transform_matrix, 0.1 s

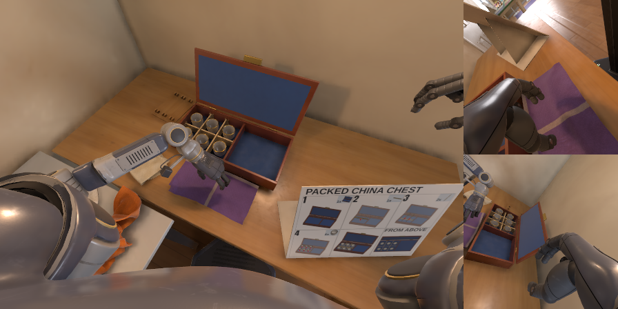R 428 -360 1198, 15 21 -97, 55 79 26, 42, tips 15 18 125, 24 75 125, 6 75 125, -10 40 66, -21 39 60. L 348 121 852, 0 0 -100, 27 96 0, 65, tips 15 -7 124, 24 -87 125, 7 -87 125, -10 -40 66, -21 -39 60. Base. Head 9 59. Camera 100 10 1477, 51 8 -86, 16 -99 0
right matrix: -0.819 0.554 0.149 0.428 0.574 0.791 0.211 -0.360 -0.001 0.259 -0.966 1.198; gripper: 0.042; thumb: 0.015 0.018 0.125; index: 0.024 0.075 0.125; middle: 0.006 0.075 0.125; ring: -0.010 0.040 0.066; little: -0.021 0.039 0.060
left matrix: -0.964 0.266 -0.001 0.348 0.266 0.964 -0.003 0.121 0.000 -0.004 -1.000 0.852; gripper: 0.065; thumb: 0.015 -0.007 0.124; index: 0.024 -0.087 0.125; middle: 0.007 -0.087 0.125; ring: -0.010 -0.040 0.066; little: -0.021 -0.039 0.060
base: 0.000 0.000 0.000
head: 0.157 1.024

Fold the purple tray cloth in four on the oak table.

right matrix: -0.819 0.554 0.150 0.428 0.574 0.791 0.211 -0.360 -0.001 0.259 -0.966 1.198; thumb: 0.015 0.019 0.125
left matrix: -0.964 0.266 -0.001 0.348 0.266 0.964 -0.004 0.120 0.000 -0.004 -1.000 0.840; gripper: 0.074; thumb: 0.015 -0.003 0.124; index: 0.024 -0.091 0.125; middle: 0.007 -0.091 0.125; little: -0.022 -0.039 0.059
